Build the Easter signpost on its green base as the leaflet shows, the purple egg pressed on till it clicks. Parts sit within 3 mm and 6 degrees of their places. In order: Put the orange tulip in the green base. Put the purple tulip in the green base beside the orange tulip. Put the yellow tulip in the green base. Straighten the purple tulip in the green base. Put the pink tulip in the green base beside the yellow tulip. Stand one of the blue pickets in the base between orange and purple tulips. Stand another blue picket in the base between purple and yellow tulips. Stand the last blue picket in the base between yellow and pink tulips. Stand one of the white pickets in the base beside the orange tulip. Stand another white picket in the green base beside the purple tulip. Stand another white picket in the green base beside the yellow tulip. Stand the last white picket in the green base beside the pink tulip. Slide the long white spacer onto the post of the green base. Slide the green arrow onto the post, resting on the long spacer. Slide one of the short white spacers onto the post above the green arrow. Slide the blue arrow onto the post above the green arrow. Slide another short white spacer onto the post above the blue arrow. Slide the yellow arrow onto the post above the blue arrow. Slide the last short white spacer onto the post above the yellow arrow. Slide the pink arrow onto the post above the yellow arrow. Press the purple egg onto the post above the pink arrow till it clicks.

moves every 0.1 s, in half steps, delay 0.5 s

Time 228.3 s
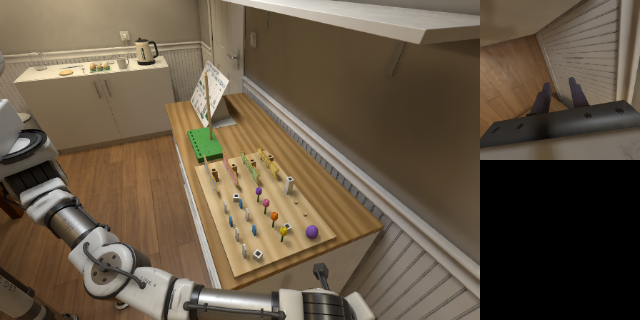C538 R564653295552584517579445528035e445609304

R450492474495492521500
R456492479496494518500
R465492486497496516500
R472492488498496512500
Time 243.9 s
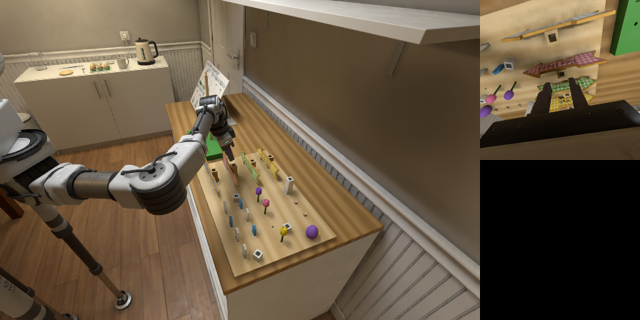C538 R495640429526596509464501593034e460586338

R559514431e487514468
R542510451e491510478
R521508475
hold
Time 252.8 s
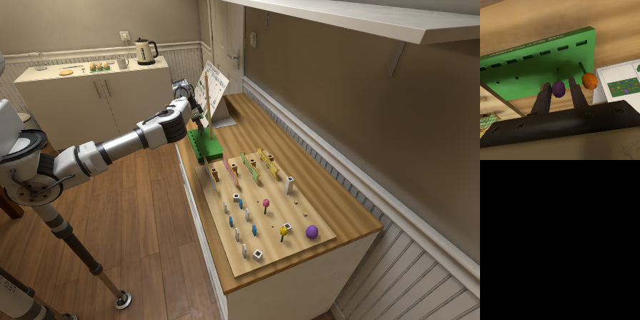C538 R454651508528595511465499594034e446593412

R510432421497500501500e532456431
R513466399e543474409
R523494388e547484391
R532508386
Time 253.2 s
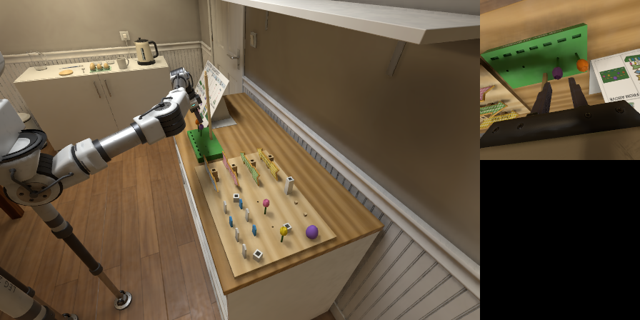C538 R454637507528595511465499594034e446586411

R542514389
R549516392e531506390
R555516394e523506389
R557514395e516508391
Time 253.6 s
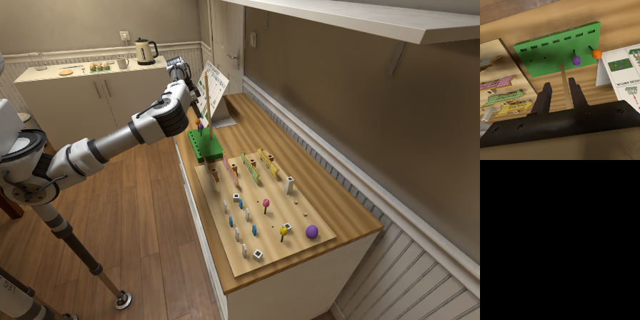C538 R456625491528595511465500594034e451578398

R560516398e510512396
R563516401e504512400
R564516404e497510402
R564514404
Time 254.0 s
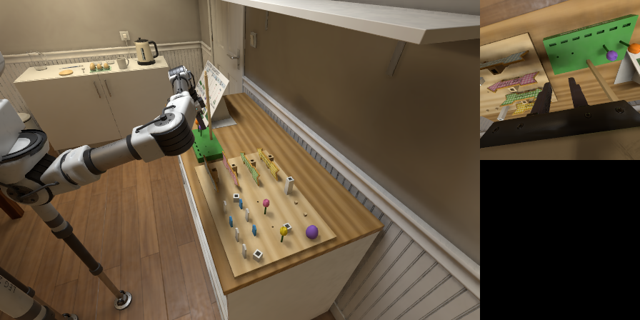C538 R464628469528595510465500594034e459577376

R566514404
R567514402e485520413
R567514402e481514420
R567514402e478512423
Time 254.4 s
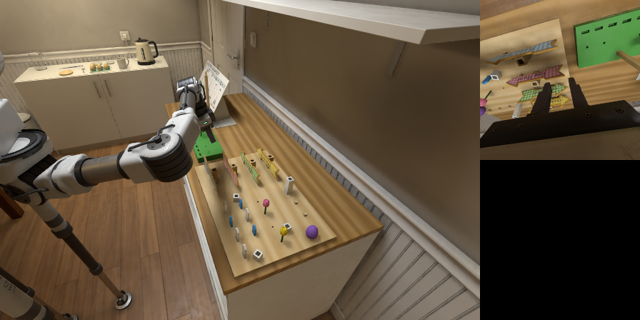C538 R476631448527596510465500594034e461579354

R568514405e477514431
R568514405497500501500e476516435
R566514404e476518441
R566514404e474516445
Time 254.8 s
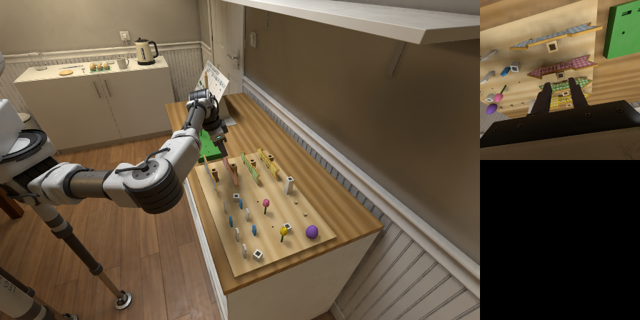C538 R489634428527596510465501594034e459583336

R567514402e475516449
R567516402e477516456
R567516402e477514461
R569516403500500500503
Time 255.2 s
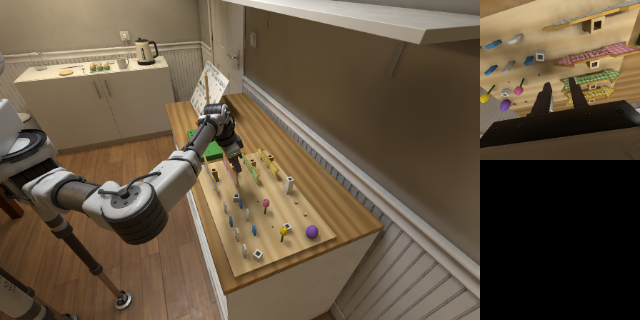C538 R502637409526596509464501593034e454586321

R569512403
R566514404e486514478
R564514405498500499500
R561514413
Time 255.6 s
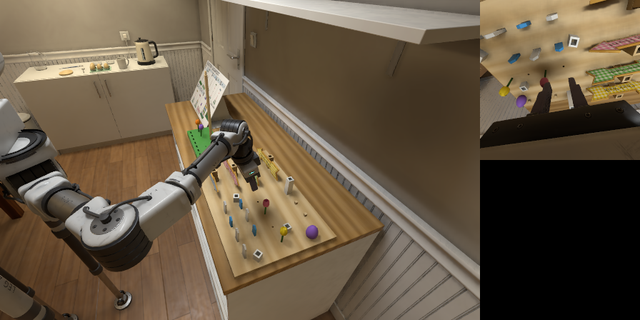C538 R515640389526596508464501593034e449589311

R549510430
R536508449
R520504473
hold
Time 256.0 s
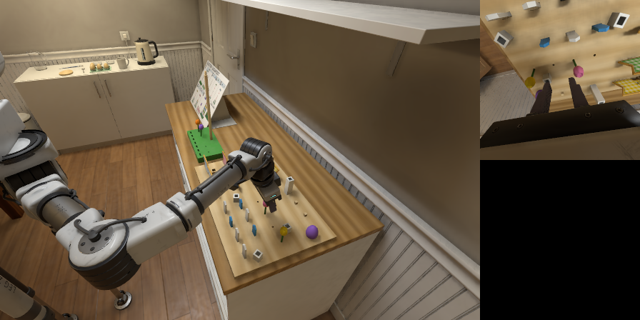C538 R528643369525596508464501593037e446593305

hold
hold
hold
R499514497e499500497
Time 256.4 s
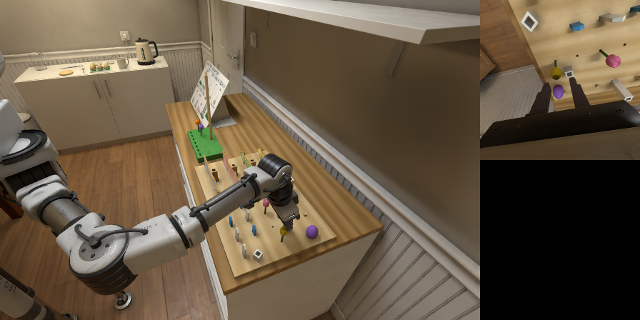C538 R536645356525597508464502593037e445596304

R499530497e501508498
R499542497e501514498
R498544499
R500540500
R499530502
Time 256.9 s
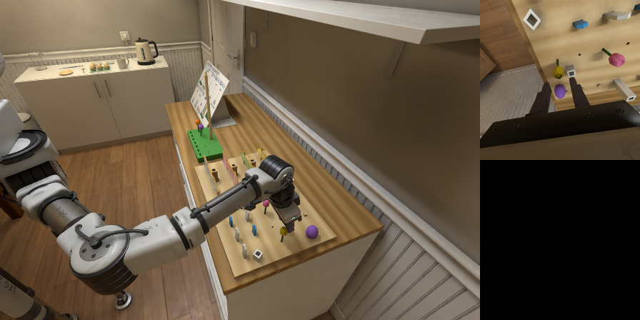C538 R537645356525596508464502593037e445596304

R499518502
hold
hold
R500500500500500500463
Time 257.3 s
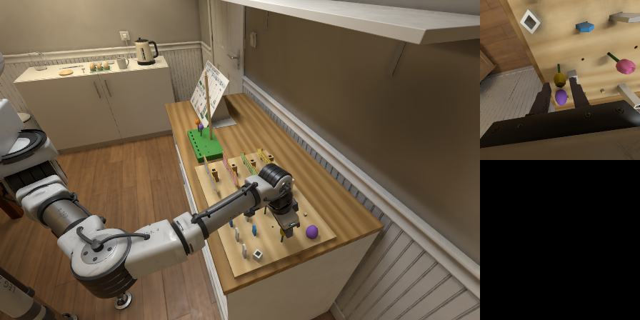C538 R537652355525597508464502593037e445598304

hold
hold
hold
hold
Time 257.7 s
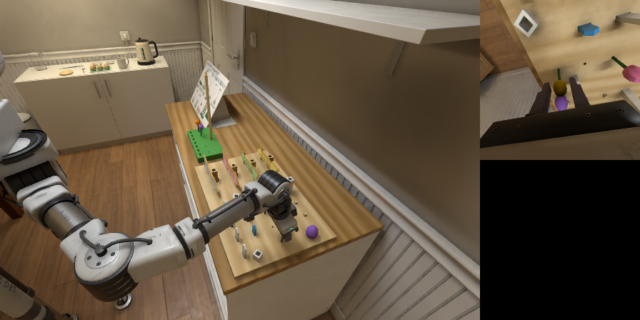C538 R537656356525596508464502593037e445601304

hold
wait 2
R500476500500500500497
R500450500
R496426505e499458502
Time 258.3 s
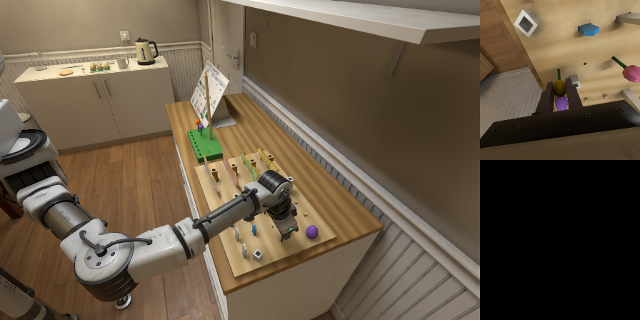C538 R537656356525597508464502593022e445601304

R490418516
R477418537499500502508
R463424559
R452440579500500500500e506462515
R446458590e507468517
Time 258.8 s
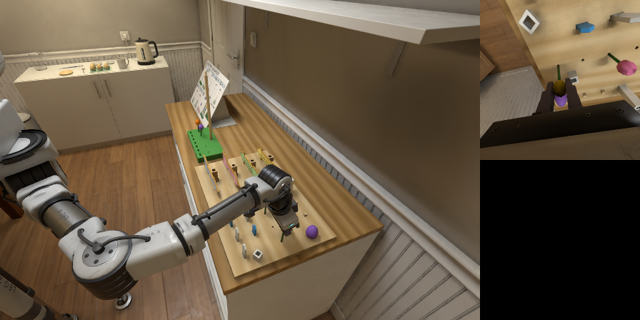C538 R537650356525596508464502593021e445599304

R443478595e511474523
R442490597
R441498598
R439502598e521492537
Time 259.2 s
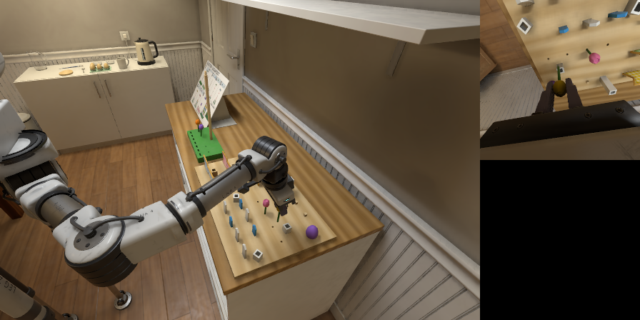C538 R531634364525597507464502593023e445590305

R439506598e522490541
R441508598e523490546
R441510598e525496551
R441508598e525494557
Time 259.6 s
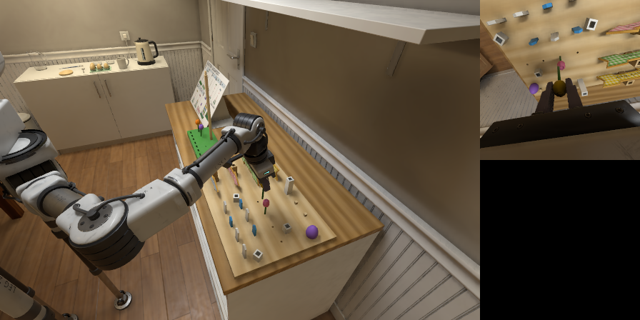C538 R521630383526596508464502593023e447585309

R439508598e525492563
R439508598e524494567
R442506597e522492573
R442508597e520494579
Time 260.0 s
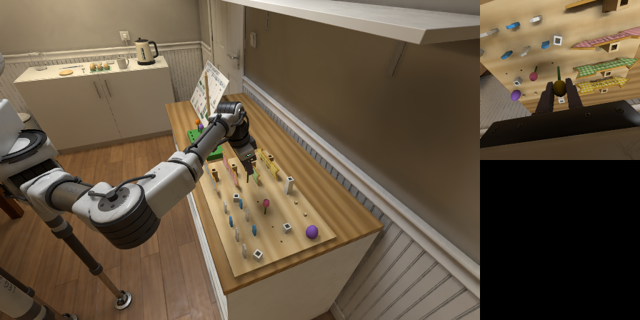C538 R509631403526596508465502593023e452583317

R441508598e518496584
R441508598500500500500e515498587
R441506598e512500590
R441508598e507498593
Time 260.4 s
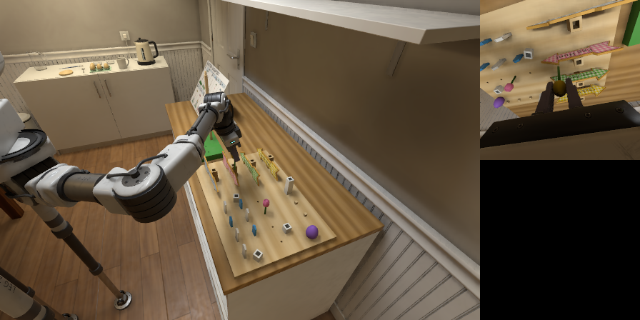C538 R497633423526596508465502593023e457582330

R441510598e502500594
R442510597e497502596
R442512597e492506599
R442516597e486506597
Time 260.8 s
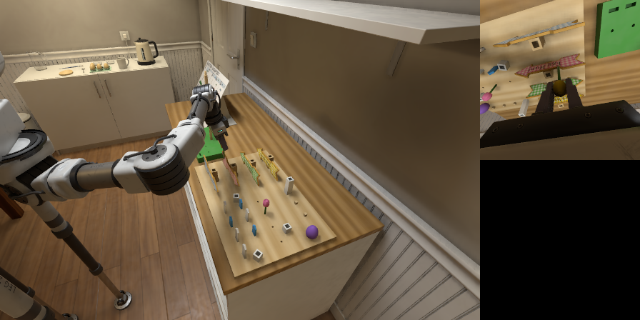C538 R486634443526596508465502593023e461581346

R443522593
R448524586501500498500
R462530563
R476530540
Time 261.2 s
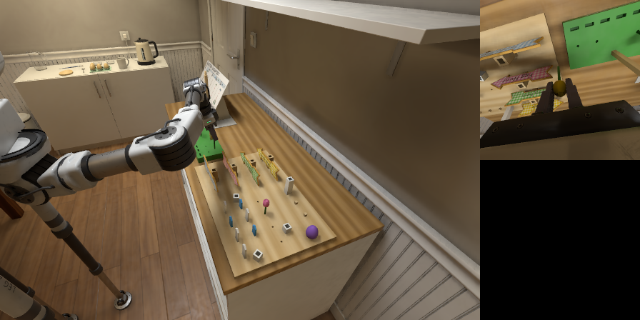C538 R475636463526596508465502594023e461581365

R490520518
R496508507
hold
hold
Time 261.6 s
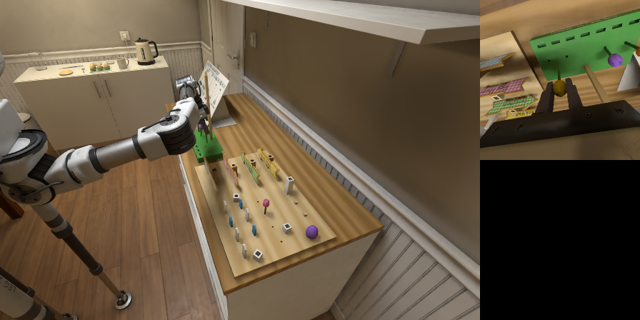C538 R464640481527596508465502594023e458583384

R502512501499500504490
R502522501500500506500
R502528501e503512499
R503522499
R501514498
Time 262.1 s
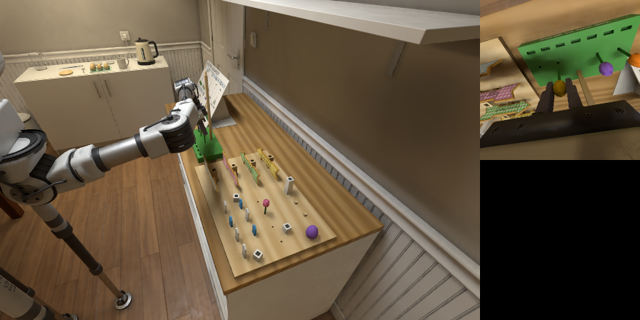C538 R462644485527596508465502594023e457586390

R500510500
R500508500
R500508500
hold
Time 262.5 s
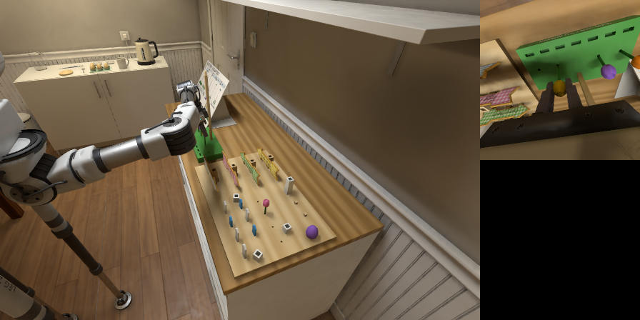C538 R462647485525597508465501594022e457588390

hold
R500502500
R500496500
R500494500501500498500
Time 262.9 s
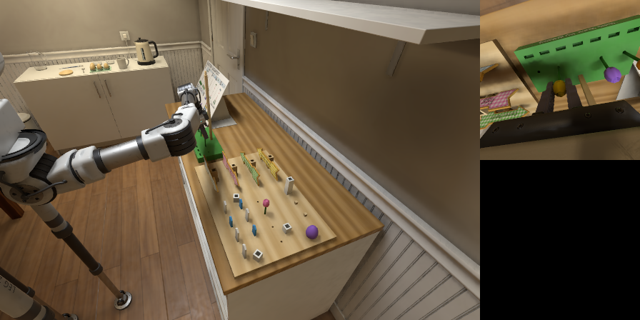C538 R462649485525597508465501594022e457589390

R500494500501500496500
R500498500
R500502500
R500506500
R500508500
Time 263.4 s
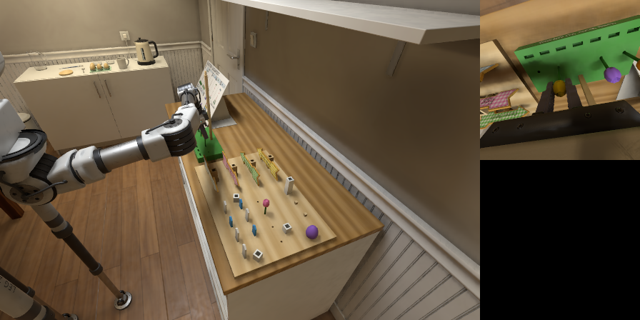C538 R462649485525597508465501594022e457589390

R500508500
R500508500
hold
hold
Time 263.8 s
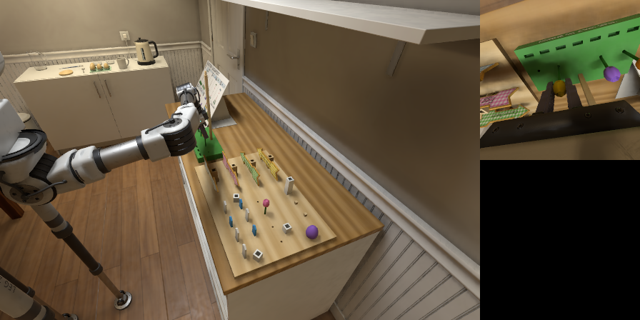C538 R462649485526596509465501594022e457588390

hold
R499504502501500498500
R499508502503500497500
R499510502
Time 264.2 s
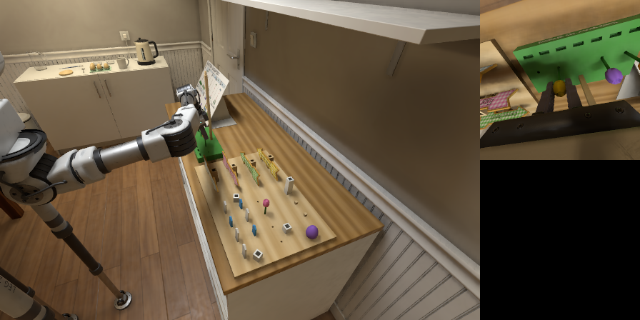C538 R463650485526596509465501594022e458589390

R502508501503500499500
hold
R500502500503500499512
hold
R500500500500500500500
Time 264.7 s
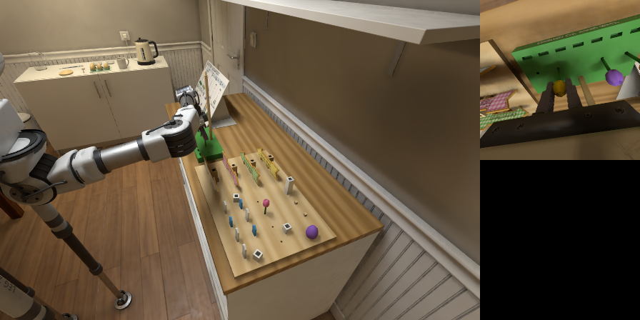C538 R462651485528596510465501593022e458590390

hold
R500496500
R500476500e498484499
R500454500e496470499
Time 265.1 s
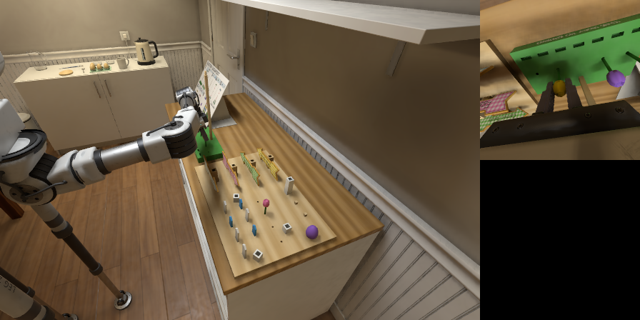C538 R463652485528595511465500593024e458590389

R499434502e494462500
R498424506e492466506
R493416521e485464520
R487418538502500501500e478464535
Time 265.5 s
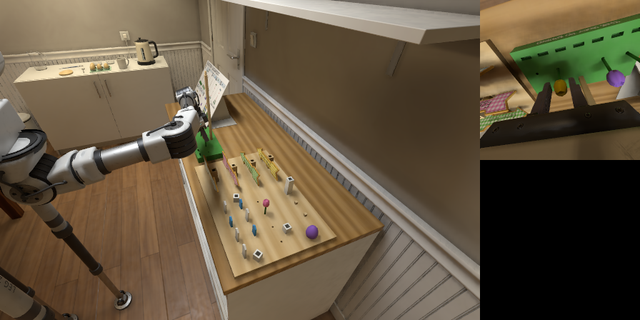C538 R463651485528595511465500593034e458590389

R481454563e471482556
R475500580504500501503e467508573
R474540584e466528575
R476556572504500499500e471532560
